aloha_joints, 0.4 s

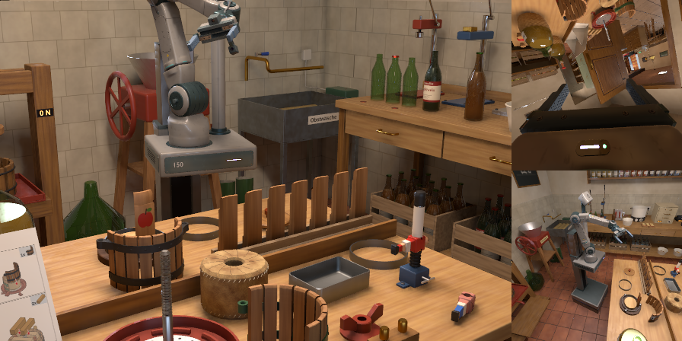R joints -31 -23 -7 131 -85 54 -65, 460 -27 538, 82 -50 -29, 56 79 24, 110. Torso joints 542. Base. Camera 2230 -518 681, -91 32 -27, 33 94 0
[-0.549, -0.401, -0.130, 2.286, -1.484, 0.941, -1.137, 1.00, 0.542, 0.000, 0.000, 0.000]

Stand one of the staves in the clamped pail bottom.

[-0.549, -0.402, -0.130, 2.287, -1.484, 0.941, -1.138, 1.00, 0.542, 0.031, 0.002, 0.132]
